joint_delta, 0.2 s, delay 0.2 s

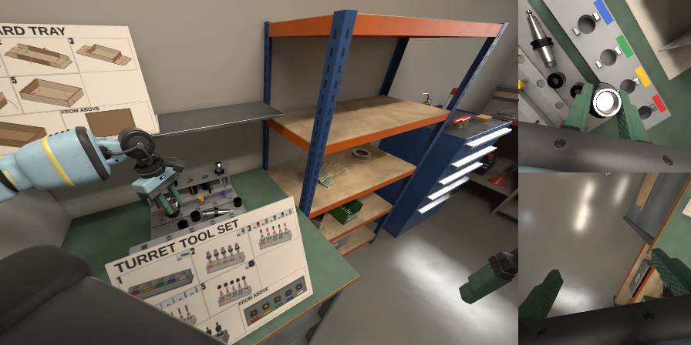R joints 91 62 -56 131 -76 111 -101, 319 -279 303, 0 1 -100, 17 99 1, 110. L joints 103 79 -93 107 -80 83 -63, 396 409 196, 0 -20 -98, -100 1 0, 29. Torso joints 502. Base. Camera 116 30 603, 76 28 -58, 34 -94 0

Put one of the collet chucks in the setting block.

R499501500501500500500500 L477503526494551594108471 B500500500
